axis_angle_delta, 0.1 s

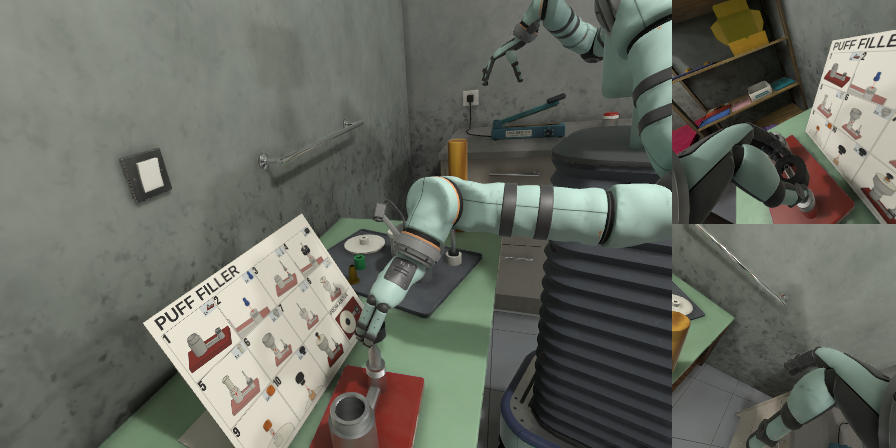R 377 -223 398, 0 0 -100, 100 0 0, 81, tips 13 -10 103, 18 89 104, 3 90 105. L 239 629 144, 40 13 -91, 30 -95 0, 37, tips 13 -13 105, 17 -62 105, 3 -63 106. Base. Camera -59 957 489, 66 -65 -38, -73 -67 -13

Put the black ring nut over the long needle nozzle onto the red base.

right position: 0.0 0.0 0.0; thumb: 0.0 0.0 0.0
left position: -0.1 0.0 -2.2; rotation: 0.31 -0.71 -0.64 0.1; gripper: 2.1; thumb: 0.1 -1.1 -0.1; index: 0.0 0.7 -0.1; middle: 0.1 0.5 -0.1
base: 0.0 0.0 0.0
